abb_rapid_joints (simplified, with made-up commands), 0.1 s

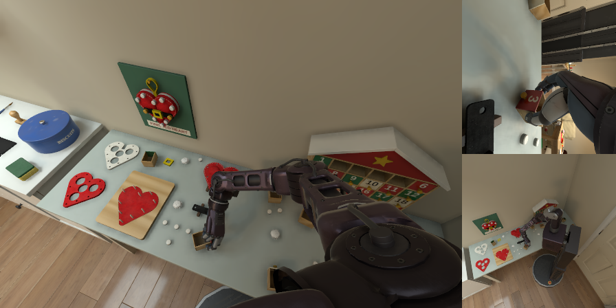R joints 42 31 -84 70 -71 70 17, 341 -57 813, 7 57 -82, -99 13 0, 45, tips 13 11 105, 20 68 105, 5 68 105, -9 34 55, -18 33 50. Torso joints 807. Base. Head -26 52. Camera 119 -35 1521, 56 -27 -79, -44 -90 0
MoveAbsJ [42.2,31.3,-84.0,70.3,-71.1,69.9,17.4], v10, fine, tool0;
g_MoveTo 44.7;
Set_thumb [12.6,10.8,104.6];
Set_index [19.9,67.9,105.1];
Set_middle [5.3,68.1,105.3];
Set_ring [-8.9,33.7,55.5];
Set_little [-18.0,32.7,50.1];
Set_torso [806.5];
Set_base [0.0,0.0,0.0];
Set_head [-25.9,51.7];

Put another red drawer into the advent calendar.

g_MoveTo 42.3;
Set_thumb [12.6,9.8,104.6];
Set_index [19.9,65.9,105.1];
Set_middle [5.1,66.5,105.2];
Set_ring [-7.9,33.7,55.4];
Set_little [-17.5,32.6,49.7];
Set_base [-0.2,0.0,0.0];
Set_head [-25.7,51.6];
